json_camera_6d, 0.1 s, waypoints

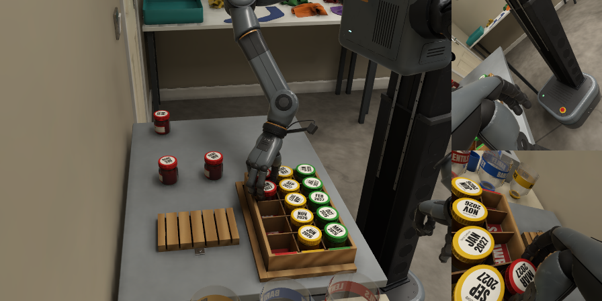R 105 95 1187, 2 85 52, -61 42 -67, 53, tips 17 10 124, 27 80 125, 6 79 125, -13 42 57. L 441 194 945, -1 85 53, 13 53 -84, 60, tips 16 -8 124, 27 -85 125, 6 -85 125, -13 -40 67. Camera 793, 0 -85 -53
{"right": {"position": [0.105, 0.095, 1.187], "rotation": [0.790, 0.308, -0.531, -0.613, 0.420, -0.669], "gripper": 0.053, "thumb": [0.017, 0.010, 0.124], "index": [0.027, 0.080, 0.125], "middle": [0.006, 0.079, 0.125], "ring": [-0.013, 0.042, 0.057]}, "left": {"position": [0.441, 0.194, 0.945], "rotation": [0.991, -0.064, 0.114, 0.130, 0.528, -0.839], "gripper": 0.060, "thumb": [0.016, -0.008, 0.124], "index": [0.027, -0.085, 0.125], "middle": [0.006, -0.085, 0.125], "ring": [-0.013, -0.040, 0.067]}}

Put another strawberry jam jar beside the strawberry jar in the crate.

{"right": {"position": [0.105, 0.095, 1.186], "rotation": [0.789, 0.308, -0.531, -0.614, 0.420, -0.669], "gripper": 0.061, "thumb": [0.017, 0.007, 0.124], "index": [0.027, 0.085, 0.125], "middle": [0.006, 0.084, 0.125], "ring": [-0.013, 0.040, 0.063]}, "left": {"position": [0.440, 0.194, 0.945], "rotation": [0.992, -0.059, 0.114, 0.128, 0.529, -0.839], "gripper": 0.060, "thumb": [0.016, -0.008, 0.124], "index": [0.027, -0.085, 0.125], "middle": [0.006, -0.085, 0.125], "ring": [-0.013, -0.040, 0.067]}}
